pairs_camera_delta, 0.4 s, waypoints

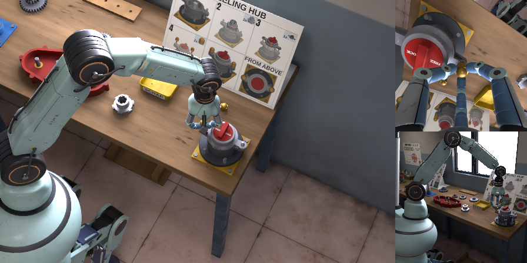R 17 -28 1962, -2 47 88, -86 -46 23, 20, tips 0 -18 145, 17 9 146, -14 9 146. Base. Camera 1834, 1 -47 -88

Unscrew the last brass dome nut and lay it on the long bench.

position x=-1 y=-1 z=-2 rotation rx=-0.3 ry=+18.6 rz=+34.5 grip=+7 thumb thumb_x=+0 thumb_y=-4 thumb_z=+0 index index_x=+2 index_y=+2 index_z=-1 middle middle_x=-4 middle_y=+2 middle_z=+0 | base forward=+0 left=+0 turn_left=+0.0
